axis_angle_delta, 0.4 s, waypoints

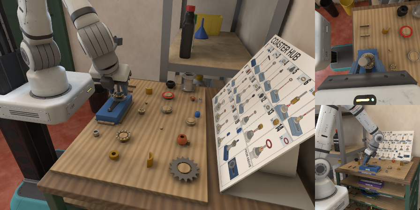R 405 -105 931, 2 50 -86, 100 -4 0, 39. Camera 618 -668 1241, -11 84 -52, 99 16 4

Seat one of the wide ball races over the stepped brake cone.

position: 0.0 0.0 0.0; gripper: 5.4
